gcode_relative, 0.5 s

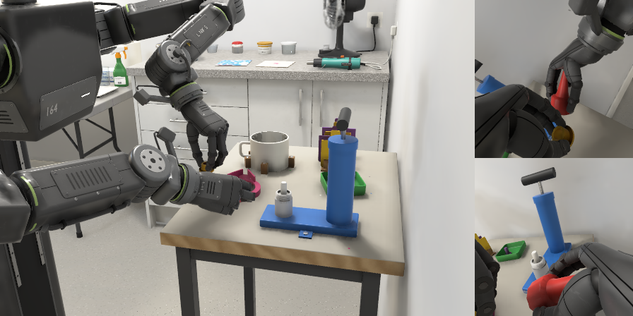R 462 -58 933, 3 81 -58, 100 -4 0, 33, tips 13 13 104, 20 58 105, 6 58 106, -8 36 47, -18 35 43. L 402 -16 971, 0 0 -100, -91 42 0, 12, tips 13 -24 104, 21 -49 105, 5 -50 105, -9 -36 48, -19 -35 43. Base. Camera 656 -796 1292, -23 91 -36, 97 23 -3

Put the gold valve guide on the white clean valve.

T1 G91 G1 X0.3 Y0.3 Z-0.1 A0.0 B0.0 C0.0 S17.5
T2 G91 G1 X106.4 Y16.6 Z-3.7 A0.0 B0.1 C6.0 S0.0
T2 M100 (ring) 0.2 0.2 -1.0
